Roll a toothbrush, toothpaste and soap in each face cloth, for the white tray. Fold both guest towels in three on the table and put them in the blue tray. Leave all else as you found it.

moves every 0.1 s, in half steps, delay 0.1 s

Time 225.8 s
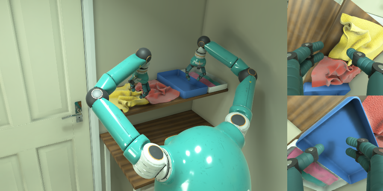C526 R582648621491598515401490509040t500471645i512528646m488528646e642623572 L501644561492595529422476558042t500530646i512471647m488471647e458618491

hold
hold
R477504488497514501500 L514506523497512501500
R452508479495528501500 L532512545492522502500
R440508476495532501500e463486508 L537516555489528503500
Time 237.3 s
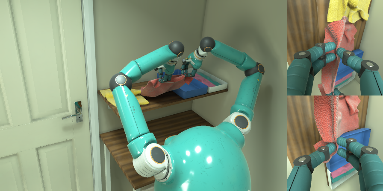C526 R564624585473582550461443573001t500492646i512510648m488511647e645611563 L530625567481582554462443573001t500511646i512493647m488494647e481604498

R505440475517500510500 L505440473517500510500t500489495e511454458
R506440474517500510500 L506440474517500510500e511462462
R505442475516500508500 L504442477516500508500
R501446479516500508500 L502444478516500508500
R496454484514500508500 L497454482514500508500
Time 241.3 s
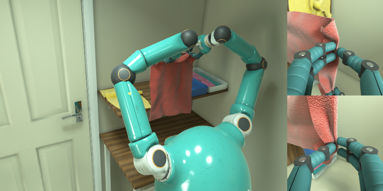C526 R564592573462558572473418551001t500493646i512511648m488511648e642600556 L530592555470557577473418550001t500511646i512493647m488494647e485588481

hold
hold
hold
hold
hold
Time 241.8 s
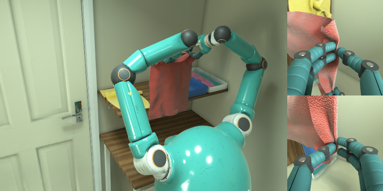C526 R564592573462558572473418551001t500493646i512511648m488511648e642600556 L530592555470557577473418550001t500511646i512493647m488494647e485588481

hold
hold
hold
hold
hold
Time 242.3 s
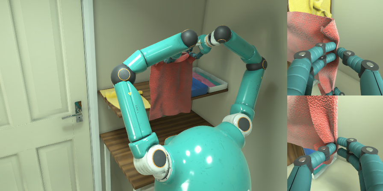C526 R564592573462558572473418551001t500493646i512511648m488511648e642600556 L530592555470557577473418550001t500511646i512493647m488494647e485588481

hold
hold
hold
hold
hold
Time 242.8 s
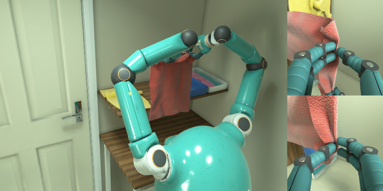C526 R564592573462558572473418551001t500493646i512511648m488511648e642600556 L530592555470557577473418550001t500511646i512493647m488494647e485588481

hold
hold
hold
hold
hold
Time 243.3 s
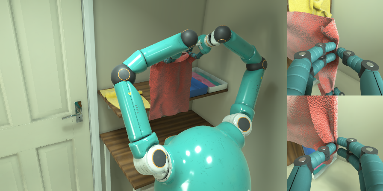C526 R564592573462558572473418551001t500493646i512511648m488511648e642600556 L530592555470557577473418550001t500511646i512493647m488494647e485588481

hold
hold
hold
hold
R500510488497500498500 L498510487495500497500
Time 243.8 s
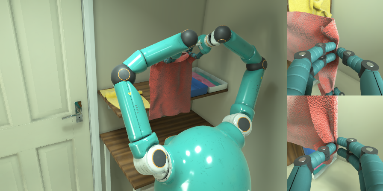C526 R564592573462558572473418551001t500493646i512511648m488511648e642600556 L530592555470557577473418550001t500511646i512493647m488494647e485588481

R498524476489500496500 L498524476489500496500
R495540465484500492500e496494495 L497540466485498494500e485502491
R497552459483500490500 L497552459482498491500e481496477
R497558454481500489500 L496558456479498492500e477500479
R497556454480500490500 L497556454479498492500
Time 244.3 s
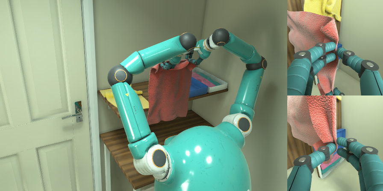C526 R563600566465567566469425559001t500493646i512511648m488511648e641599555 L529600548472566570469425558001t500511646i512493647m488494647e482589479

R495560457480500490500 L495560457477498491500
R496558456481500489500 L498558457477498491500e479504485
R497560459479500488500 L496562460477498491500e482500480
R496564460478500489500 L496564460477498491500e478506487
R494566464478500489500 L494566464477498491500
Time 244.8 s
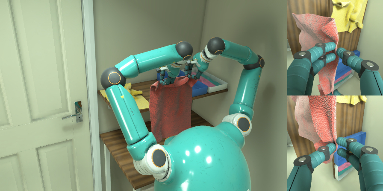C526 R562616553472580553462440571001t500492646i512510648m488511647e638598556 L529617536476580555463440571001t500511646i512493647m488494647e476590475

R494564466478500489500 L494564466477498491500
R494566466477500488500 L494566466476498490500
R494564466478500489500 L495564465477498491500
R494564464478500489500 L494564464477498491500
R494564464479500488500 L495564465477498491500
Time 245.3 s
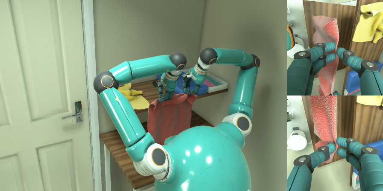C526 R561634543481591536457459581001t500492646i512510647m488511647e634600559 L527635526482591537458459581001t500511646i512493647m488494647e469595476

R494562471483500490500e482504510 L494562471479500492500
R495558476484500492500e489506510 L495558476484500492500
R497556477484500492500 L497558477486500492500
R497552477485500494500 L497552477486500492500
R498542485491500495500 L498542485489500496500
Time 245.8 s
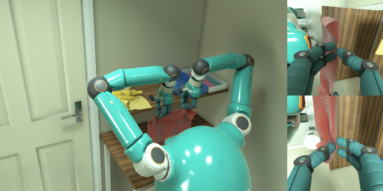C526 R560651535489597521455477586001t500492646i512510647m488510647e629601562 L526651517489597521455476586001t500511646i512492647m488494647e463601478

R498528492495500497500 L498528492
R500520496 L500520496498500499500
R501516498 L499518497497500498500
R501510498
R500504500498500499500 L500504500
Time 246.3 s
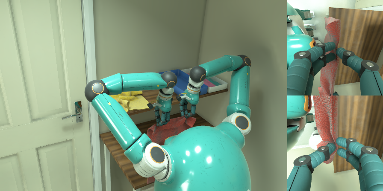C526 R560659532492598516454482587001t500492646i512510647m488510647e626603565 L526659514492598515454483587001t500511646i512492647m488494647e460605480

R500500500
hold
hold
hold
hold
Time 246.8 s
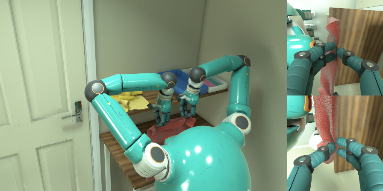C526 R560660532492599515454483587001t500492646i512510647m488510647e626603565 L526660514492599515454483587001t500511646i512492647m488494647e460605480

hold
hold
hold
hold
hold
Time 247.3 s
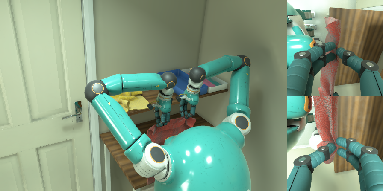C526 R560660532492599515454483587001t500492646i512510647m488510647e626603565 L526660514492599515454483587001t500511646i512492647m488494647e460605480

hold
hold
hold
hold
hold
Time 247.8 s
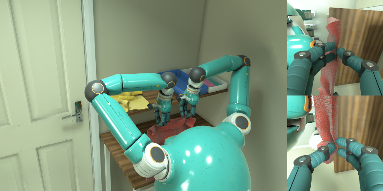C526 R560660532492599515454483587001t500492646i512510647m488510647e626603565 L526660514492599515454483587001t500511646i512492647m488494647e460605480

hold
hold
hold
hold
hold
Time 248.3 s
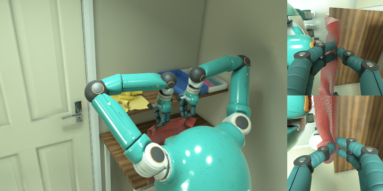C526 R560660532492599515454483587001t500492646i512510647m488510647e626603565 L526660514492599515454483587001t500511646i512492647m488494647e460605480

hold
hold
hold
hold
hold
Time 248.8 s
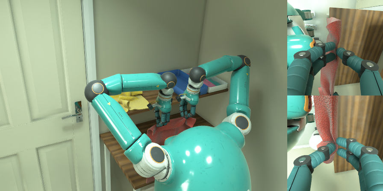C526 R560660532492599515454483587001t500492646i512510647m488510647e626603565 L526660514492599515454483587001t500511646i512492647m488494647e460605480

hold
hold
hold
hold
hold
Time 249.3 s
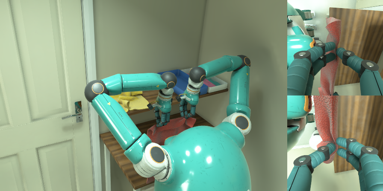C526 R560660532492599515454483587001t500492646i512510647m488510647e626603565 L526660514492599515454483587001t500511646i512492647m488494647e460605480

hold
hold
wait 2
R500514500 L500512500
R499528502498500499500 L499526502
R499534502 L499534502498500499500
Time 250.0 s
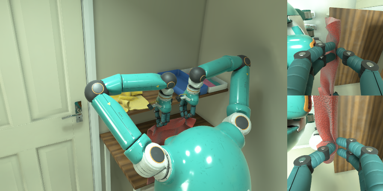C526 R559661532492598515454483587001t500492646i512510647m488510647e626603565 L526661514492599515454483587001t500511646i512492647m488494647e460605480

R497530505497500501500 L497532505
R490524517 L489524519499500497500
R481516533 L481518533
R475514541 L474514540501500498500e487518502
R475516546 L473514542e488514500
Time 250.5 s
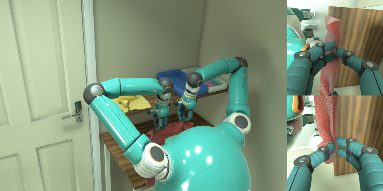C526 R557668536492599514454484587001t500492646i512510647m488510647e624607568 L524668518493599514454485587001t500511646i512492647m488494647e458610483

R475524546503500502500 L473522545505500499500
R472534546506500501500e489516514 L474534547508502498500
R470538550508500502500e485518514 L470538550510502499500
R470538550507500504500e489520514 L470538547509500501500
R475542546509500505500e487520513 L472542544509500501500
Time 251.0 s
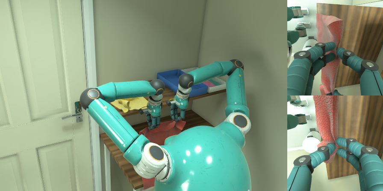C526 R551674547492598516454482587001t500492646i512510647m488510647e621612572 L517674530495598518455482587001t500511646i512492647m488494647e454616484

R478540541510500506500 L477540542513502501500
R478542536510500506500 L477540538513502501500
R477540538510500506500 L476540537513502501500
R476540540512500507500 L477540538513500501500
R478542541512500507500 L477542538512500503500
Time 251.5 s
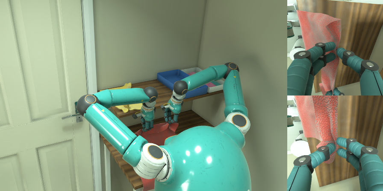C526 R543686560487596525455472585001t500492646i512510647m488510647e618618576 L510686542495596529456472585001t500511646i512492647m488494647e450624485

R479542539510500506500 L477542538512502503500
R478538536509500505500 L478538536512502503500
R487524522507500504500 L487522522509500501500
L496508507504500500500
hold
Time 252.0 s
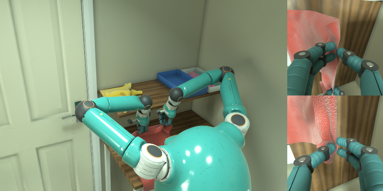C526 R538696570483593533457463582001t500492646i512510647m488511647e614624579 L504696552493592538457463582001t500511646i512493647m488494647e447631487

hold
hold
hold
hold
hold
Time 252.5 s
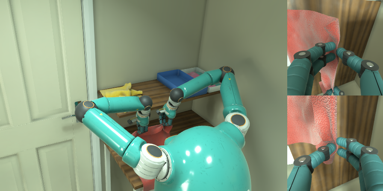C526 R538696570482593533457462582001t500492646i512510647m488511647e615624579 L504696552493592539457462582001t500511646i512493647m488494647e447632486

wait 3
R498502503503500499500 L498502503502500501500
R491514515510500503500 L491514515511502502500
R485528529516500508500 L484528527521504503500
R482534534521500512500 L478534533526504504500
R480534534522500513500 L478534533526504504500
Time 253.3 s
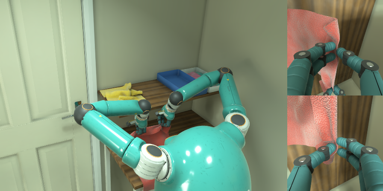C526 R536700574479589541458454579001t500492646i512510647m488511647e613626580 L502700556492587548459453578001t500511646i512493647m488494647e446634486

R481534535523500512500e480524509 L480534534527504505500e487534495
R480536537523500512500e479526508 L478534536526506506500
R475540546521500512500e479536511 L472540546526508504500
R468548558521500512500e478546513 L466548557527508502500
R464552565522500511500 L461552561527508502500
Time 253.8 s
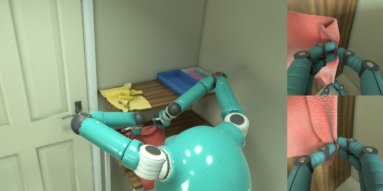C526 R529710586470576557465435567001t500493646i512510647m488511647e608633583 L495710568493573568465434567001t500511646i512493647m488494647e442645485

R464546565522500511500 L462548564526510504500
R467546559515500509500 L464546560520508502500
R469544556510500506500e484538504 L466544557514506499500e502544504
R472542555507500504500e480532502 L469540556510506499500
R472538551505500503500e483530501 L469538552507506500500
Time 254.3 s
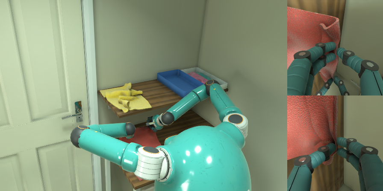C526 R520722602465565568470424557001t500493646i512510647m488511648e602646585 L486722584497560580470423556001t500511646i512493647m488494647e441661484

R483526532 L482526531
L493508512503500499500
hold
L501500498
hold
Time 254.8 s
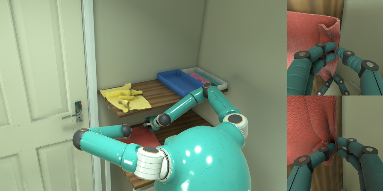C526 R517726608464563569471423556001t500493646i512510647m488511648e599651585 L483727590499558582471422555001t500511646i512493647m488494647e442665486

hold
hold
R500500500
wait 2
R503504495497500498500 L503504495496498500500
R506510485491500495500 L508510486489496498500
R510512480487500495500 L512512479484496495500
